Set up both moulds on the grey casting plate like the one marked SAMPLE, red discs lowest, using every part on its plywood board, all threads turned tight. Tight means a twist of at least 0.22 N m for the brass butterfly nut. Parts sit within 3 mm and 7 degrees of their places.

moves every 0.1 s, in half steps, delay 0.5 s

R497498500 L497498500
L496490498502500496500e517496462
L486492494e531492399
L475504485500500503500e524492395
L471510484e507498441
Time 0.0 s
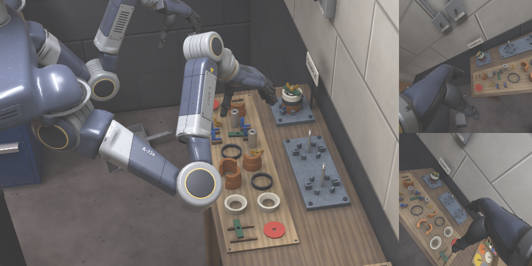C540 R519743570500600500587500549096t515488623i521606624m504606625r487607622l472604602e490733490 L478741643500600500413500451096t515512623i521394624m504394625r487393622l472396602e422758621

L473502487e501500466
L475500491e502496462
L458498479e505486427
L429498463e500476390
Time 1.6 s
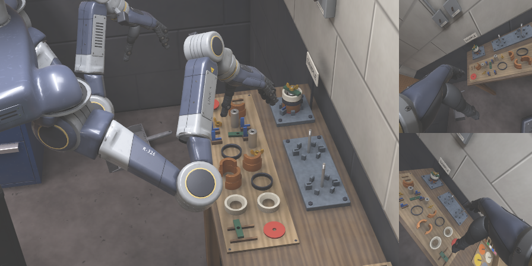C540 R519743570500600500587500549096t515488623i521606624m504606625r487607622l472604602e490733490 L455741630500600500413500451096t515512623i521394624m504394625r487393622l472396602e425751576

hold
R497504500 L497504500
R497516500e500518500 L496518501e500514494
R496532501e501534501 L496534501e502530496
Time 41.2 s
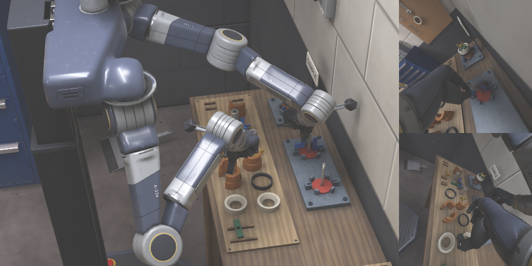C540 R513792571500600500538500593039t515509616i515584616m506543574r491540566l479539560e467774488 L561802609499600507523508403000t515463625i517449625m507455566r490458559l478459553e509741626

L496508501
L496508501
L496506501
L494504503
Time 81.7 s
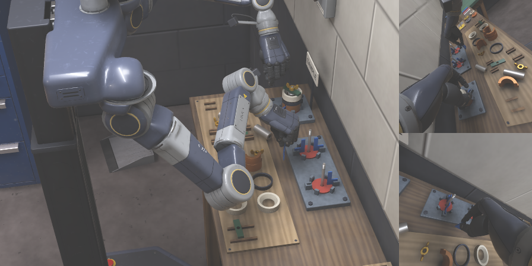C540 R549798595505600500595496470000t515539624i516553626m507544567r490541559l479540554e507770529 L541792662500600500475500597004t515467625i515439626m507456574r490460566l479461560e465731708

R524504467499548499500e545426507
R525504465500556500500e532440519
R528504463499564501500e523446525
R525504465499558501500e516462529
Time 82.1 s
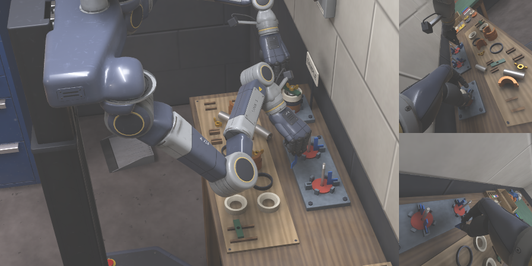C540 R556800586504600496568494427000t515539624i516553626m507544567r490541559l479540554e515761535 L541792662500600500475500597004t515467625i515439626m507456574r490460566l479461560e465731708

R521502472500546500500e509476524
R510502482500526500500e504488516
R503500492500510500500
hold
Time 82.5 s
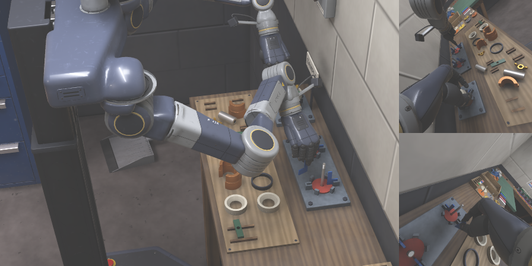C540 R562801579503600493533493406000t515539624i516553626m507544567r490541559l479540554e523747537 L541792662500600500475500597004t515467625i515439626m507456574r490460566l479461560e465731708

hold
R500504497500494497500
R502508496499492496500
R500510494
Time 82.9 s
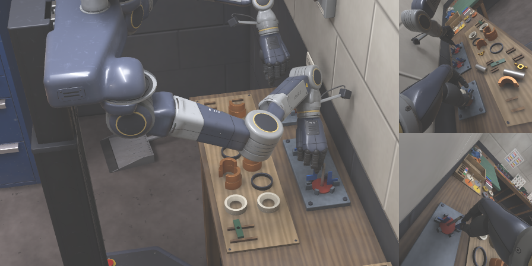C540 R566802574500600492505492400000t515539624i516553626m507544567r490541559l479540554e524743541 L541792662500600500475500597004t515467625i515439626m507456574r490460566l479461560e465731708

R499510496
R499510499
R499510499
R497508497
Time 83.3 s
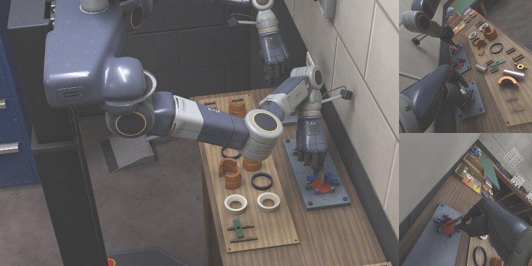C540 R566803574502600492507492401000t515539624i516553626m507544567r490541559l479540554e524744540 L541792662500600500475500597004t515467625i515439626m507456574r490460566l479461560e465731708

R496508498
R496506498
R494504497
R494502497
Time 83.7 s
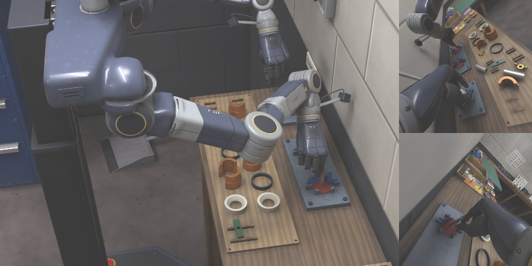C540 R567805574502600492508491401000t515539624i516553626m507544567r490541559l479540554e523745540 L541792662500600500475500597004t515467625i515439626m507456574r490460566l479461560e465731708

hold
hold
hold
hold
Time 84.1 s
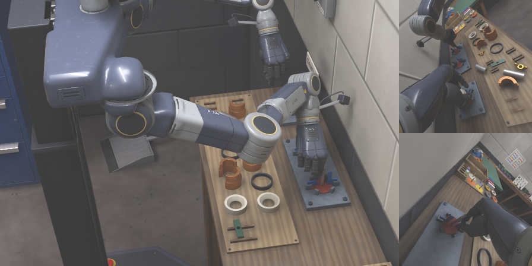C540 R566807574502600492508491401000t515539624i516553626m507544567r490541559l479540554e523746540 L541792662500600500475500597004t515467625i515439626m507456574r490460566l479461560e465731708

R497500497
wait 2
R497500497t500503499i500496499
Rt499500500i500500501
Rt500498500i500501500
Rt500497500i500503500
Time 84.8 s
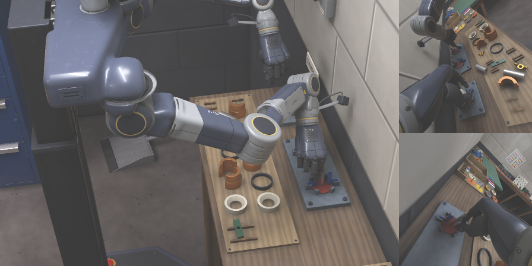C540 R566807574502600492508491401000t515539624i516553626m507544567r490541559l479540554e523746540 L541792662500600500475500597004t515467625i515439626m507456574r490460566l479461560e465731708

Rt500497500i499505500
Rt500495500i498511500m500500502r500500502l500500502
Rt500495500i498512499m500500505r500500503l500499504
Rt500498500i499506499m500500506r500500504
Rl501499503
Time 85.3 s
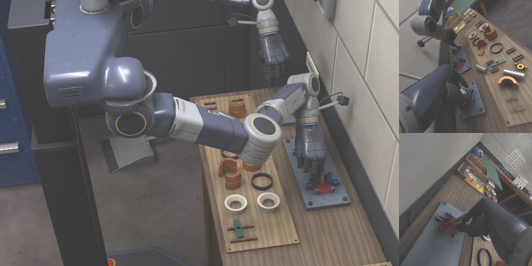C540 R566807574502600492508491401000t515537625i516553626m507544567r490541559l479540554e523746540 L541792662500600500475500597004t515467625i515439626m507456574r490460566l479461560e465731708

Ri500499500r500500502l500500502
Rm499500502r500500502l500500502
hold
Rr500500502
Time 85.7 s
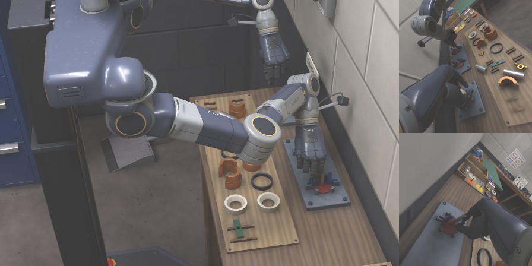C540 R566807574502600492508491401006t515532625i515561625m507544570r490541561l478540556e523746540 L541792662500600500475500597004t515467625i515439626m507456574r490460566l479461560e465731708

Rr500499501
hold
R497496497
R497492497
R496482507500500497500
R492468524502500493500
R484466551502500493500e503482538
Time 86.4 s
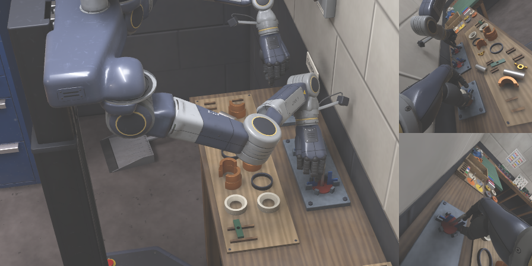C540 R566807574502600492508491401005t515532625i515561625m506543574r490540566l478539559e523746540 L541792662500600500475500597004t515467625i515439626m507456574r490460566l479461560e465731708

R478480579500500494500e497482572
R479492597e486484599
R480496604e473484611
R488496594500500497500e464480611
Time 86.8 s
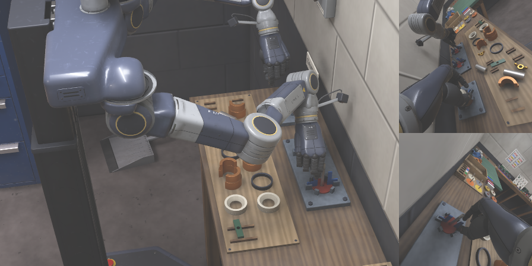C540 R565803576505600492507492401005t515532625i515561625m506544574r490540566l478539559e523745541 L541792662500600500475500597004t515467625i515439626m507456574r490460566l479461560e465731708

R494500578502500496500
R499500551
R499500520
hold
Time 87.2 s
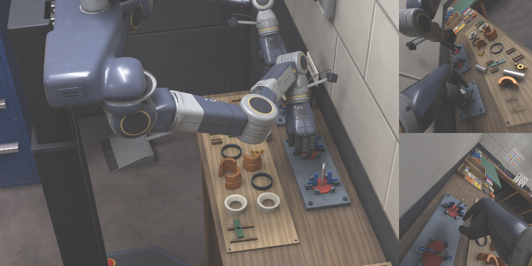C540 R561801596507599492507491401005t515532625i515561625m506544574r490540566l478539559e521741560 L541792662500600500475500597004t515467625i515439626m507456574r490460566l479461560e465731708

R499498496
hold
R497504497
R499516496
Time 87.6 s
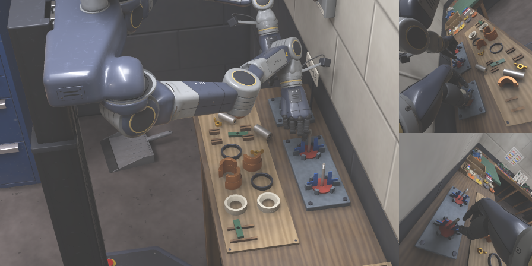C540 R561801609509599492507491401005t515532625i515561625m506544574r490540566l478539559e514738576 L541792662500600500475500597004t515467625i515439626m507456574r490460566l479461560e465731708

R499522496
R497522497
R497518497
R497512497
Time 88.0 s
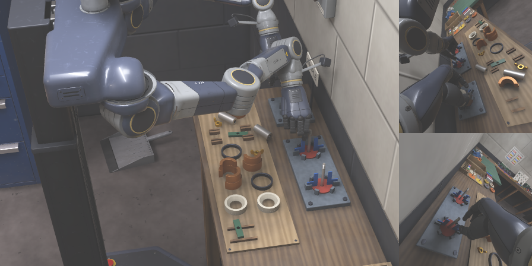C540 R561801609509599492507492401005t515532625i515561625m506544574r490540566l478539559e514738576 L541792662500600500475500597004t515467625i515439626m507456574r490460566l479461560e465731708

R497504497
hold
hold
Rt500505500i500496500
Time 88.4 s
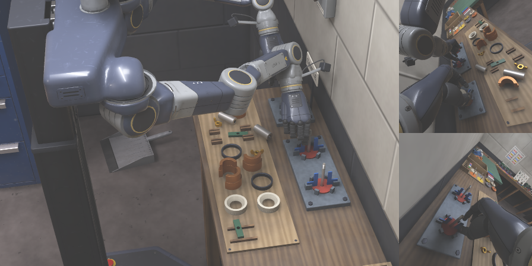C540 R561806609509599492507492401005t515532625i515561625m506544574r490540566l478539559e511740578 L541792662500600500475500597004t515467625i515439626m507456574r490460566l479461560e465731708

Rt500506500
Rt500506500i501495500
Rt500505500i501495500
Rt500505500i501495500
Ri500495500
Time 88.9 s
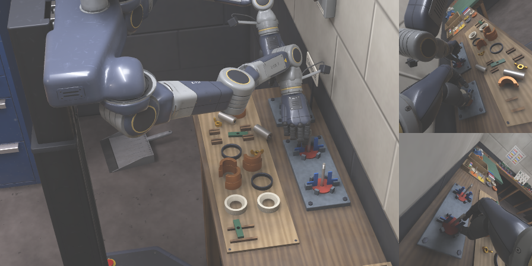C540 R562807609509599492507492401004t515533625i515561625m506544574r490540566l478539559e511740579 L541792662500600500475500597004t515467625i515439626m507456574r490460566l479461560e465731708

Rt500504499i500497499
Rt501507497i501494497m500500497r500500498l501500498
Rr500500497
Rm501500497l501500497
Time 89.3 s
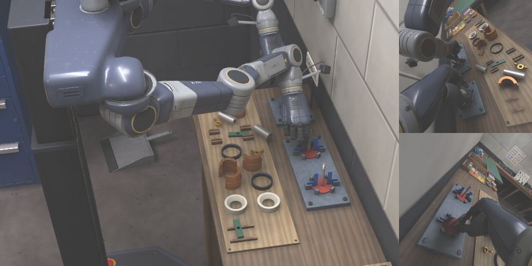C540 R562807609509599492507492401000t515540625i516555626m506544574r490540566l478539559e511740579 L541792662500600500475500597004t515467625i515439626m507456574r490460566l479461560e465731708

R496498496m501500497r500500497
Rt500505498m500500497r500500497l500500498
R494498494
Rt500505499m500500497r499501498l500501498
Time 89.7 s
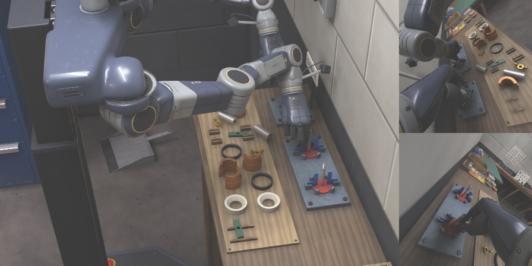C540 R562807609509599492507492401000t515541624i516555626m506544572r491540564l479539558e511740579 L541792662500600500475500597004t515467625i515439626m507456574r490460566l479461560e465731708

hold
R497500497
Rt501504499i501495499
Rt500501499i500498499
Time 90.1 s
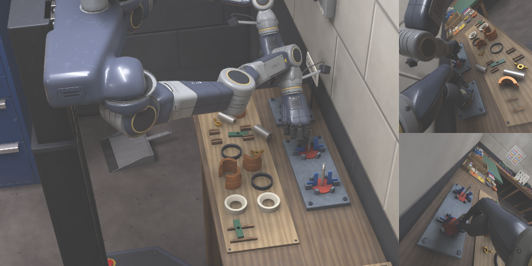C540 R561807609509599492507492401000t515541624i516555625m506544569r491540561l479539555e511740578 L541792662500600500475500597004t515467625i515439626m507456574r490460566l479461560e465731708

Rt500499500i500501500m500500501
Rt500498500i500502500
Rt500497500i500503500
Rt500495500i499504500
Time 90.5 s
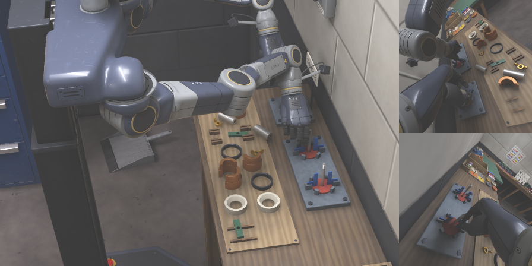C540 R561807608509599492507492401000t515541625i516555626m507544567r490541560l479540554e511740578 L541792662500600500475500597004t515467625i515439626m507456574r490460566l479461560e465731708

Rt500494500m500500502r500500502l500499502
Rm500499504r500498503l500499504
Rr500498503
Rm500499503r500499503l501499502
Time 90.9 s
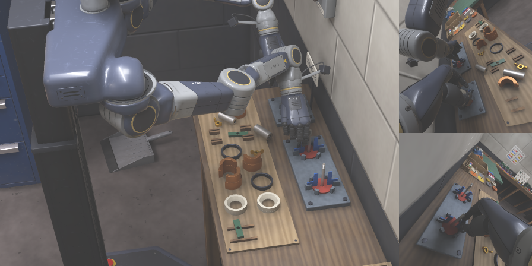C540 R561807608509599492507492401000t515539624i516557626m507544568r490541560l479540554e511740578 L541792662500600500475500597004t515467625i515439626m507456574r490460566l479461560e465731708

Rm500500502l501500502
Rm500500502
Rm500501502r500501501
Rr500501501
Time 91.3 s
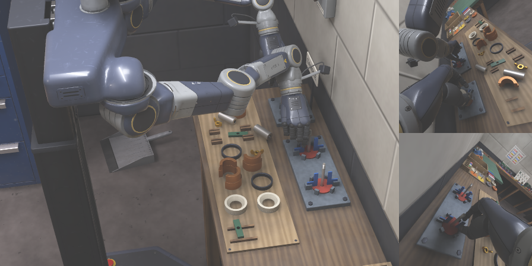C540 R561807609509599492507492401003t515533624i515561626m507543571r490539563l478539558e511740578 L541792662500600500475500597004t515467625i515439626m507456574r490460566l479461560e465731708

Rr500501501
hold
Rr500500501
R496496496
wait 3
R496496496
R496490496500498500500
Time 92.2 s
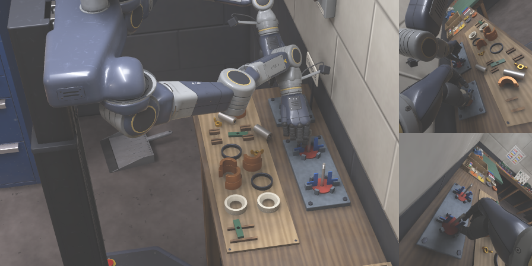C540 R561807609509599492507492401004t515533624i515561626m507544574r490540566l479539559e511740578 L541792662500600500475500597004t515467625i515439626m507456574r490460566l479461560e465731708

R495474491500488500500
R489462486501476501500t500496500i500503500 L499498496500498500500t500503500i499498500
R482468475501464501500t500488500i500512500 L497502489501486499500t500511500i499489500
R475478471501454501500t500480500i499520500e536504413 L495506480501472499500e480494508
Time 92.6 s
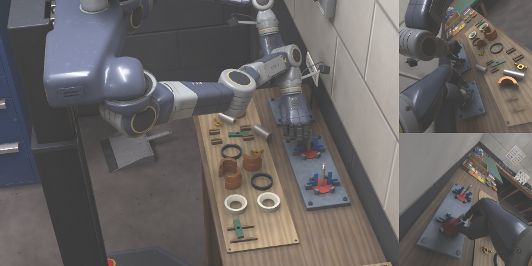C540 R561807608509599492507492401004t515533624i515561626m507544574r490540566l479539559e512741577 L541792662500600500475500597004t515467625i515439626m507456574r490460566l479461560e465731708

R472482471503448503500t500483500i499518500e531500413 L495510474500460497500i500492499e476490509
R471482470501440504500e525496410 L495516472502446496500e476482512
R470482468501438504500e519494413 L495518466504440496500t500502500
R474484470500446503500e513490424 L495514466503446497500
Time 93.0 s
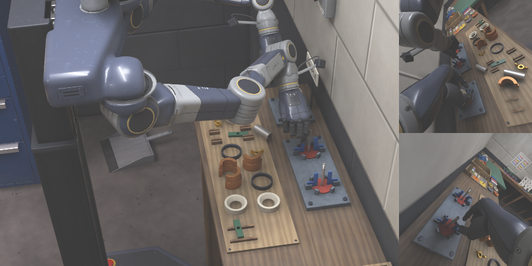C540 R559801606510599494524492403010t515529624i515564626m507544574r490540566l479539559e519741564 L541793661500600500471500596009t515470625i515436626m507456574r490460566l479461560e464731709

R478486474500452503500e509488434 L495512466502452496500e513464499
R478488477500454503500e506486436 L495512469502454496500e517482495
R478490477500456503500e502484438 L495512472501456499500e520504495
R478492477500456503500e499484438 L496512473501456499500
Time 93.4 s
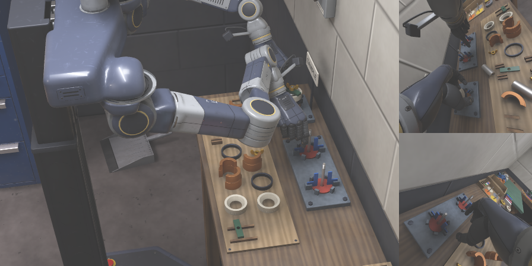C540 R553797600509600499562494422035t515513625i514582626m507544574r490540566l479539559e525741544 L541796655502600503438499578021t515478625i515428625m507456574r490460566l479461560e459726711

R477492472500450503500e495480428 L495514469501450499500
R471492467500442503500e488476412 L497516465504440499500
R467492460499436501500e480470400 L498518463506434497500
R462494454497434503500e470466396 L498518460506432497500
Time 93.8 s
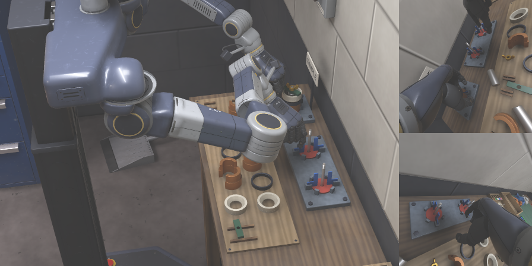C540 R549795595507600502586495449036t515512624i514582626m507544574r490540566l479539559e526738530 L540799649502600505415499553022t514479625i515428625m507456574r490460566l479461560e462721710

R456494448497434503500e458458391 L497516462506432500500
R449494443498436504500e444452385 L497516462507432502500
R445494442497436503500e434444392 L495516463506434503500
R444494440499434501500e423432402 L495516463506434503500
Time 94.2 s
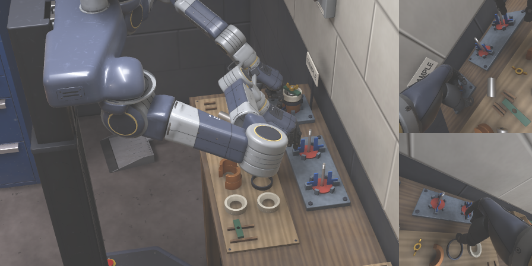C540 R543793588504600503599496489036t515512624i514582626m507544574r490540566l479539559e524732512 L539803642501600508401500513022t514479625i515428625m507456574r490460566l479461560e468738705

R450496448499442501500e428424425 L495514469506442503500
R460496458499454501500e443428452 L495512474504454502500
R477496475499470501500e467450479 L498506486501470501500
R490498493e490476495 L499502496501488501500
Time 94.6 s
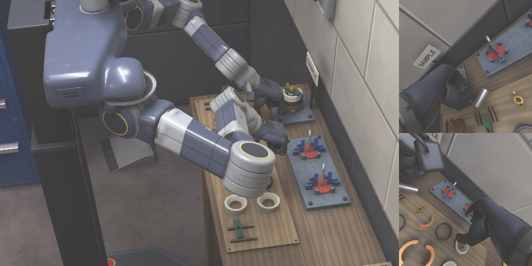C540 R532792576501600502593499538036t515512624i514582626m507544574r490540566l479539559e512722488 L539806634496599510407500464022t514479625i515428625m507456574r490460566l479461560e482752690

R497500500e499494499
L499500501500500500500
hold
L497504503
